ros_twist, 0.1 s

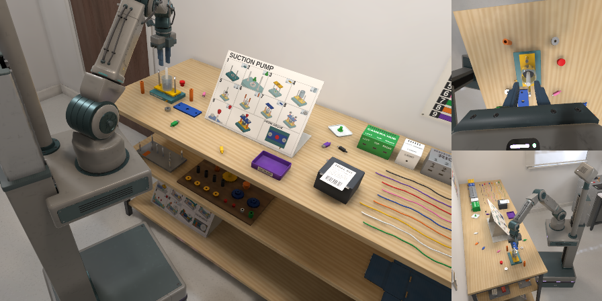R 486 393 170, -1 0 -100, 95 32 -1, 31. Base. Camera -116 -841 751, 49 61 -62, 81 -58 7

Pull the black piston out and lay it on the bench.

twist: {linear: {x: 0.010, y: -0.007, z: -0.014}, angular: {x: 0.00, y: 0.00, z: 0.00}}
gripper: {position: 0.031}
cmd_vel: {linear: {x: 0.000, y: 0.000}, angular: {z: 0.00}}
